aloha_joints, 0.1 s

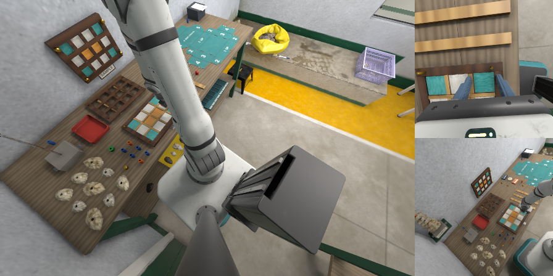R joints 16 22 137 -40 17 -78, 414 -148 856, 8 -22 -97, -98 -18 -4, 56. Torso joints 477. Base. Camera -38 104 1486, 26 -32 -91, -77 -63 0
[0.287, 0.380, 2.395, -0.700, 0.294, -1.365, 0.51, 0.477, 0.000, 0.000, 0.000]

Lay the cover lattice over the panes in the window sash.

[0.284, 0.346, 2.392, -0.631, 0.325, -1.425, 0.51, 0.477, 0.000, 0.000, 0.000]
